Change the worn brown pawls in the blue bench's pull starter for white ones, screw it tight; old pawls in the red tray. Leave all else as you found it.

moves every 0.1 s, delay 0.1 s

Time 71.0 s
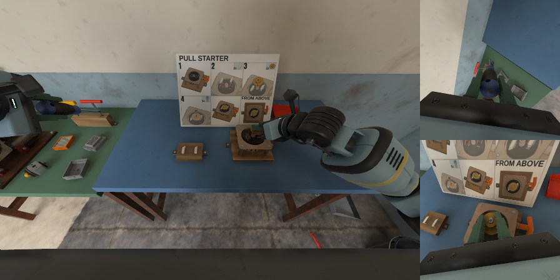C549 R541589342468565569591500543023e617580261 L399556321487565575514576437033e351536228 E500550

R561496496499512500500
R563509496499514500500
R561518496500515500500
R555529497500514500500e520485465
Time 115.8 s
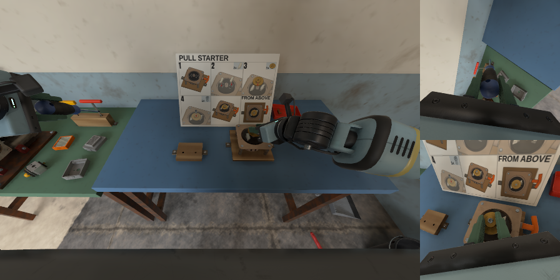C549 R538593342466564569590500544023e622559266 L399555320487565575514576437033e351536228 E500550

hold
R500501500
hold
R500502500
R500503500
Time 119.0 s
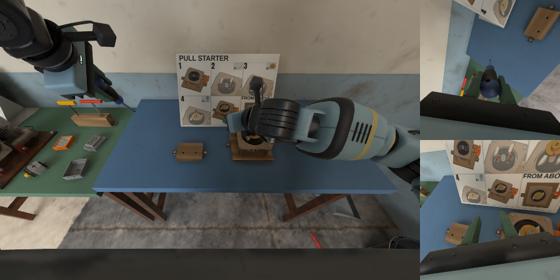C549 R513580341472562574594500535040e603558284 L432548330491586551517552416033e372517266 E500550

L558489513479500496500e560484539
L558490513479501496500e564489535
L557493513481501497500e566494530
L555497513484500497500e567498525
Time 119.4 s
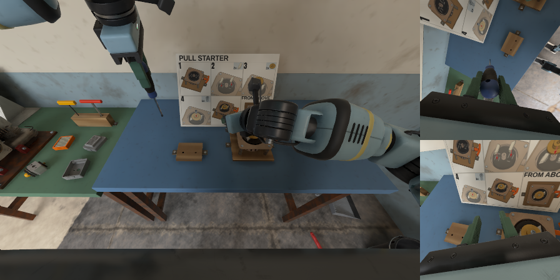C549 R513580341472562574594500535040e602558284 L457543335496598521519521404033e398509283 E500550

L548504512488499498500e559503518
L539511511493500499500e547506512
L525514508497500499500
L511513504
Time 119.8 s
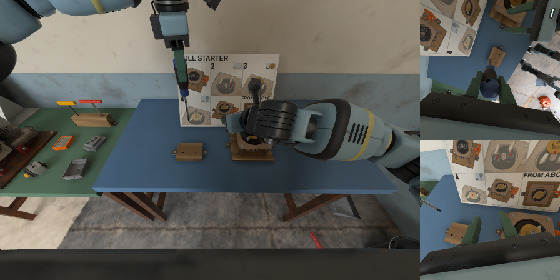C549 R513581341472562574594500535040e602558284 L478544340499600501519501402033e423510291 E500550

L502508501
L499503500
L499500500
hold
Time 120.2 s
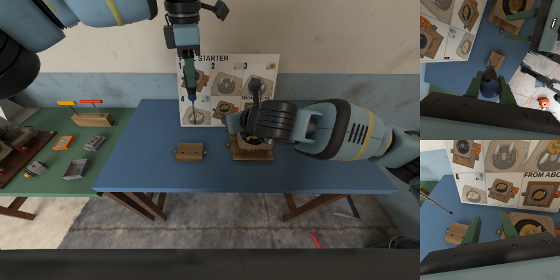C549 R513580341472562574594500535040e603558284 L481548341500600501519501402033e425512292 E500550

hold
B500498500
B500493500
B500488500
B500483500
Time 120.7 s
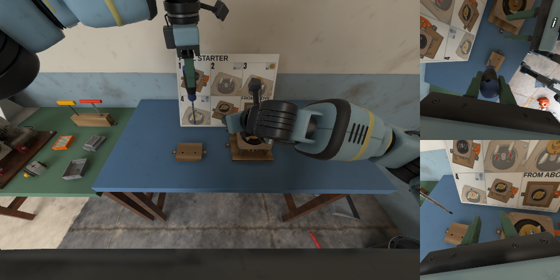C549 R513580341472562574594500535040e603558284 L481548341500600501519501402033e426512292 E500550

B500478500
B499474500
L501500500499500500500 B499470499
R501500499 B499468499
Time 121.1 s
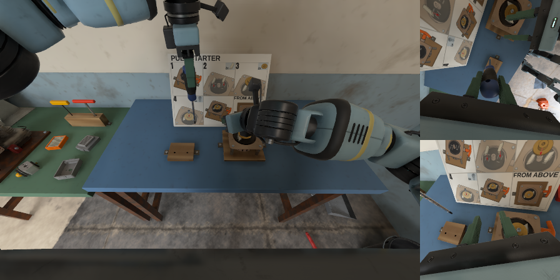C549 R513581341472562574594500535040e603558284 L481548341500600501519501402033e425512292 E500550

B500466500
B500464500
B500463500
L500499500 B499462499
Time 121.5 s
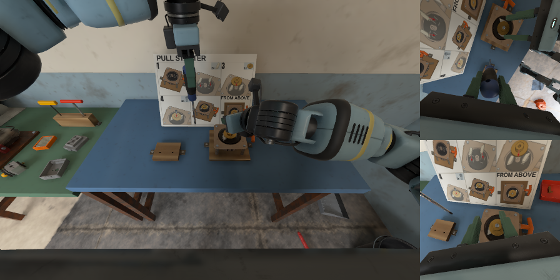C549 R513581341472562574594500535040e603558284 L481548341500600500519500402033e426512292 E500550

B499464499
B499466500
B500467500
B500470500
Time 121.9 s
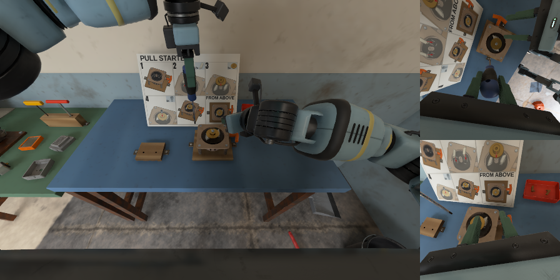C549 R513581341472562574594500535040e602558285 L481548341500600500519500402033e425512292 E500550

B500474500
B500478500
B500482499
B500487499
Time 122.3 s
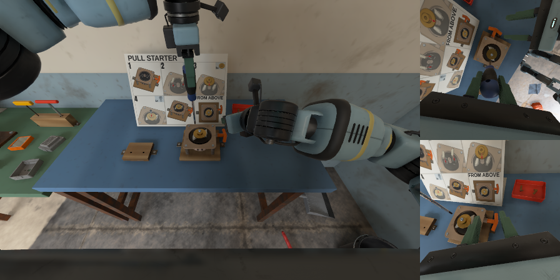C549 R513581341472562574594500535040e602558284 L481548341500600500519500402033e425512292 E500550

B500492500
hold
hold
hold
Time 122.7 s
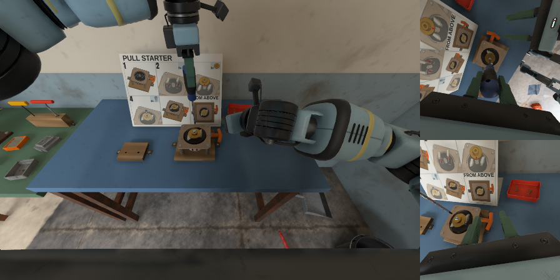C549 R513581341472562573594500535040e602558284 L481548341500600500519500402033e425512292 E500550

hold
hold
L500502500
L499505499
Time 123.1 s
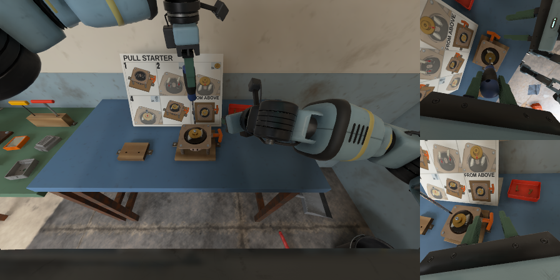C549 R513581341472562574594500535040e602558284 L481548341500600500519500402033e425512292 E500550

L497509498
L497512498
L498511499
L499507499
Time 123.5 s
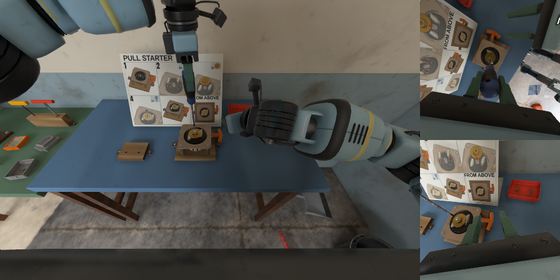C549 R513581341472562574594500535040e603558284 L480552341500600500519500402033e423514293 E500550

L499503499
hold
hold
hold
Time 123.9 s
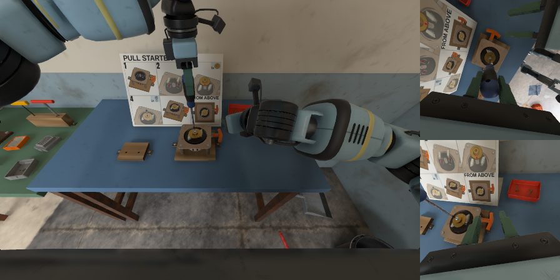C549 R513581341472562574594500535040e603558284 L480554340500600500519500402033e422515293 E500550

L501500500
L501501500
hold
L500502500
L500504500
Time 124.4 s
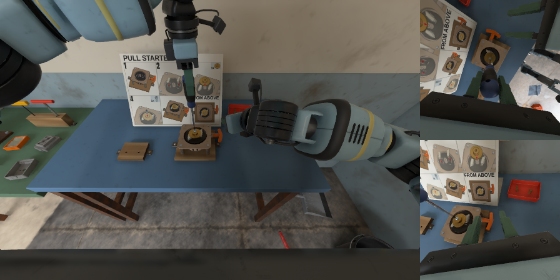C549 R513581341472562574594500535040e603558284 L480554340500600500519500402033e422515293 E500550

L500506500500501500500
L500506500500509500500
L500505500500520500500
L500503500500535500500
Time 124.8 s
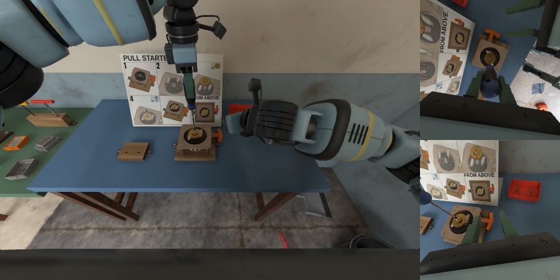C549 R513581341472562574594500535040e602558284 L480556340500600500510500401033e422517293 E500550

L500503500500549500500e500503501
L500503500500555500500
L500503499500557500500
L500503499500558500500
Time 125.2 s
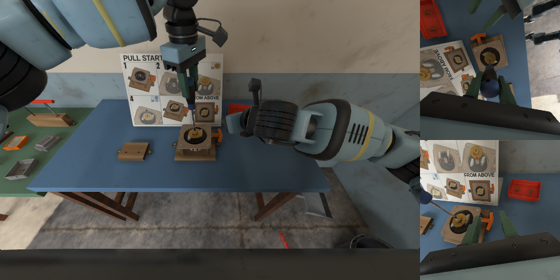C549 R513581341472562574594500535040e602558285 L480556340500600500442500418033e422518294 E500550

L499503500500556500500e499504501
L499503500500557500500
L500503500500557500500
L500503500500557500500e500504501
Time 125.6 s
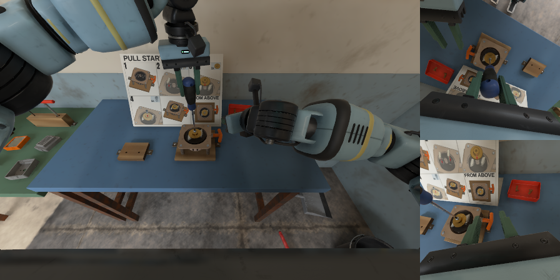C549 R513581341472562574594500535040e603558285 L480556340500600500401500488033e421520295 E500550

L500503500500557500500
L500503500500557500500
L500503501500557500500e499504500
L500503501500557500500
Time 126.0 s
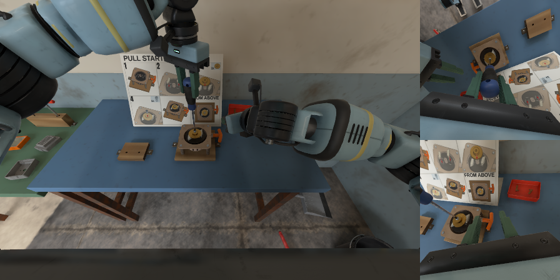C549 R513581341472562574594500535040e603558285 L480556340499600500425499566033e422522295 E500550

L500503501500557499500
L500503501500557499500e499505501
L500503501500557499500
L501503500501557500500
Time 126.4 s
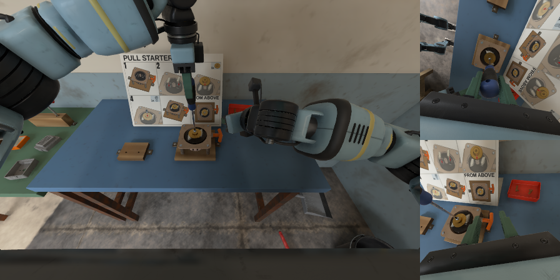C549 R513580341472562574594500535040e603558285 L479556340500600500500500600033e422523295 E500550

L501503500501557500500e500503501
L501503501500557500500
L501503501500557499500
L501503501500557500500e500501500
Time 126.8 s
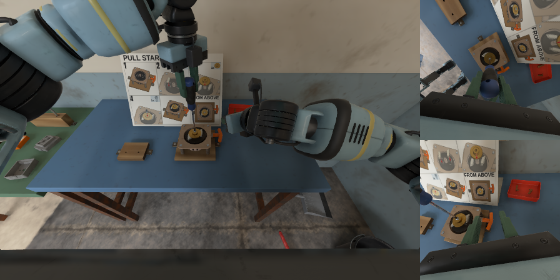C549 R513580341472562574594500535040e602558284 L479556341500600500574500567033e422524295 E500550

L501503500500556500500e498494498
L501503500500551500500e498494498
L501503500500543500500
L501503500499531500500
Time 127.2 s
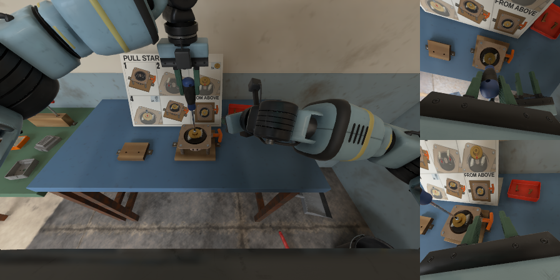C549 R513581341472562574594500535040e602558285 L480556341500600501600500496033e422523295 E500550

L501503500499520500500
L501503500499510500500
hold
L500503500
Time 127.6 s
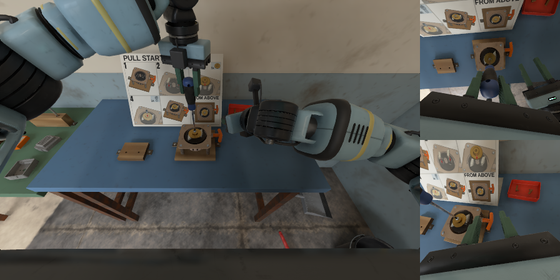C549 R513580341472562574594500535040e603558285 L480556341500600500596500471033e422523295 E500550

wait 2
L500501500
L500500500
L500497500500497500500
L500494500500491500500
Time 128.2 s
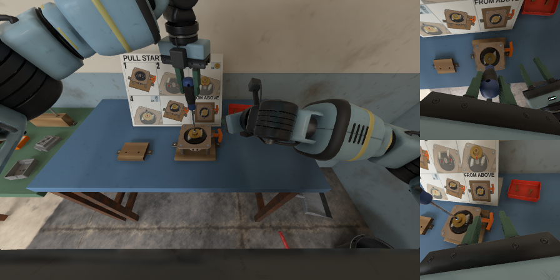C549 R513581341472562574594500535040e603558284 L480556341500600500596500472033e422523295 E500550

L500494500500475500500e499492497
L499497500500458500500
L498499500500448500500
L499500500500446499500
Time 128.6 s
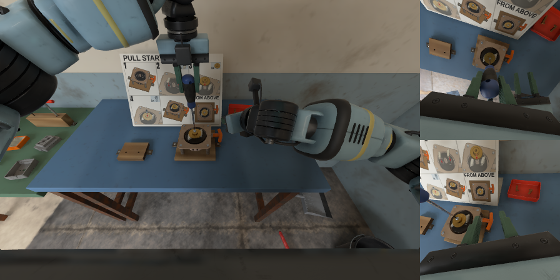C549 R513580341472562574594500535040e602558284 L480554341500600500599500517033e422521295 E500550

L499500500499445500500e498496498
L500500499499444500500
L500499499500445500500
L499500499500445500500e498497499
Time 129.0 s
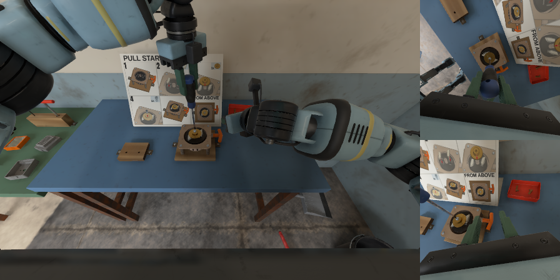C549 R513581341472562574594500535040e602558284 L479555341500600500554500584033e422520294 E500550

L499499499499445500500
L500500499499444500500e500493498
L501500499500445500500
L501499499500445500500
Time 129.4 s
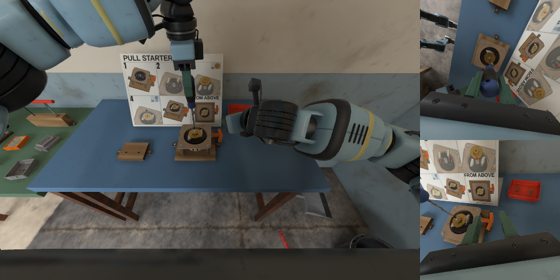C549 R513581341472562574594500535040e603558284 L479555340500600500476500597033e421518294 E500550

L500500499499444500500
L500500500499445500500e501494498
L501500500500444500500
L501499499500444500500
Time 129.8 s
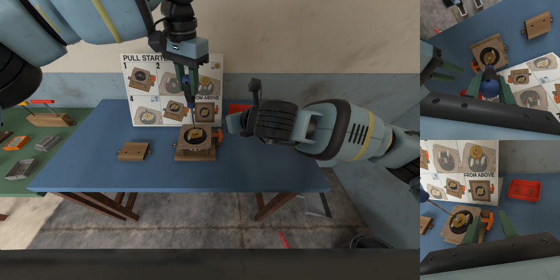C549 R513581341472562573594500535040e603558284 L479554340500600500412500548033e421516293 E500550

L501499499500445500500e501493498
L501500500500445500500
L501499501500444500500
L501500501499444500500e501494497
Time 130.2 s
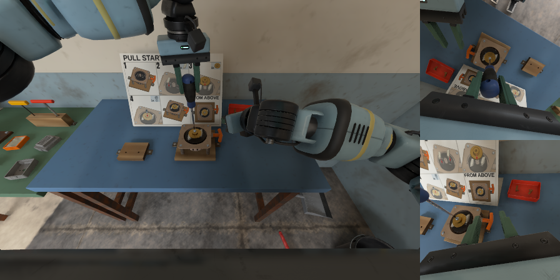C549 R513580341472562574594500535040e603558284 L480554340499600500405500468033e422514292 E500550

L501499500500444499500
L500499501500445500500
L500500501500451500500e502494498
L500500501500458500500
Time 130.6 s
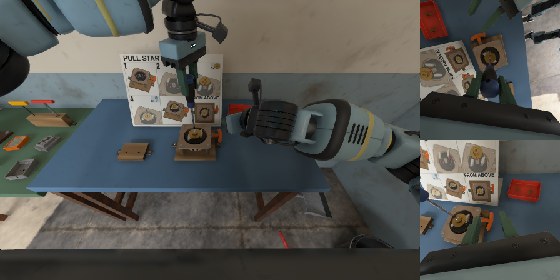C549 R513581341472562574594500535040e603558284 L480554340500600500459500409033e422512292 E500550

L500500500500470500500
L500500500500482500500
L500500500500492500500
hold
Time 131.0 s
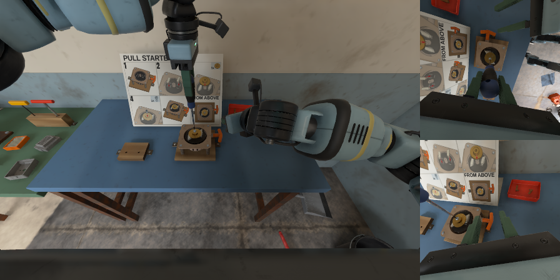C549 R513581341472562574594500535040e603558284 L480554340500600500496500400033e423510291 E500550

hold
L500501500500500500500
L500502500
L500504500500505500500
L500505500500512500500
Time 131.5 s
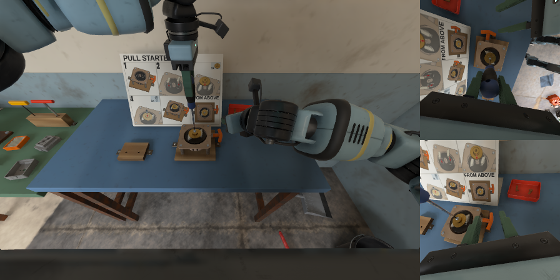C549 R513581341472562574594500535040e603558284 L480555340500600500497500400033e423510291 E500550

L500503499500529500500e498502500
L500501499500545500500
L500500498500553500500
L499500498500554500500e497507502
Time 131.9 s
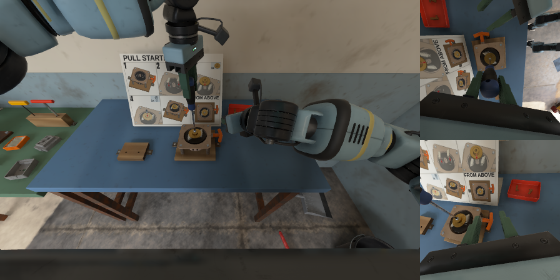C549 R513580341472562574594500535040e603558284 L480556340500600500458500409033e422512292 E500550

L498500499500555500500
L498500499500555500500e498504501
L499501500500554501500
L499501500500555501500
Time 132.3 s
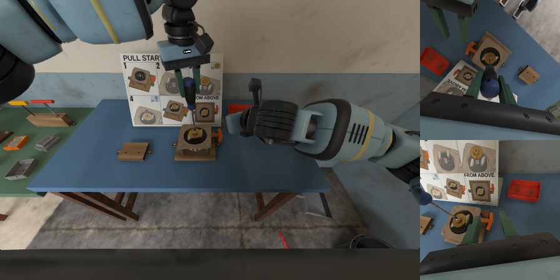C549 R513580341472562574594500535040e603558284 L480556340500600500405500468033e421514292 E500550

L498500500500556501500e500505502
L498500500500555500500
L498500501500554501500
L499501501500555501500e500504500
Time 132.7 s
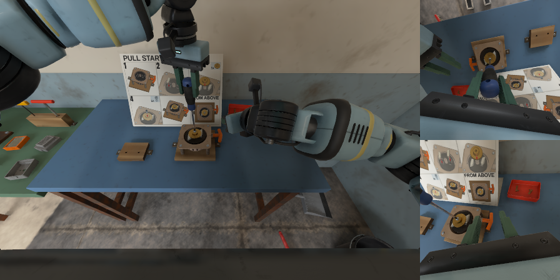C549 R513581341472562574594500535040e602558284 L479556340500600500412500548033e420517293 E500550

L499500501500555501500
L499500501500555501500
L499500501500555501500e500504500
L499500501500555500500
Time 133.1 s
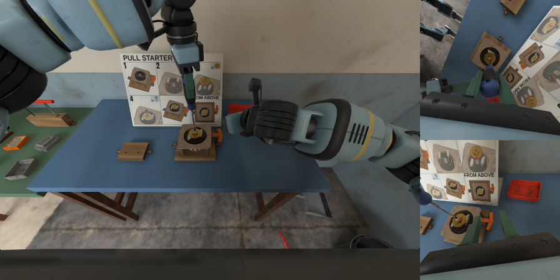C549 R513580341472562574594500535040e602558284 L479556340500600500475500597033e421519294 E500550

L499500501501555500500e500503501
L500500501501555501500
L501500501501555501500e503502501
L501500501500555501500
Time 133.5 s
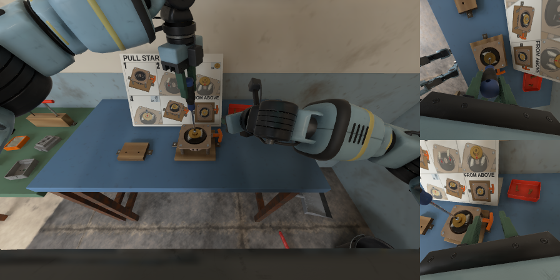C549 R513581341472562574594500535040e603558284 L479556341501600500554500584033e421521295 E500550

L501500501500555500500
L501500501500553500500e502501500
L501500500501549500500
L501500500501541500500
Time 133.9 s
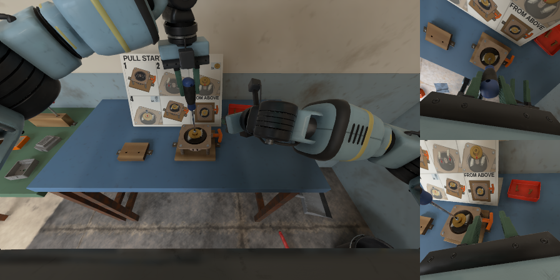C549 R513581341472562573594500535040e603558284 L479557341500600499598500519033e422523295 E500550

L501500500500529500500
L500500500500517500500
L500500500501509500500
hold
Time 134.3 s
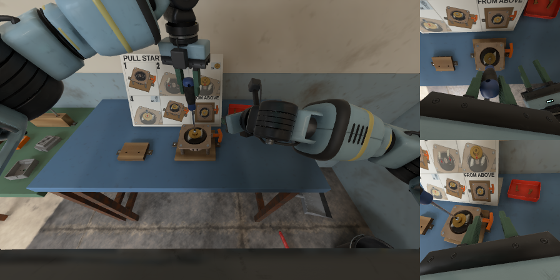C549 R513581341472562574594500535040e603558284 L480557341500600500597500474033e423523295 E500550

hold
hold
hold
L500498500
L500496501500498500500
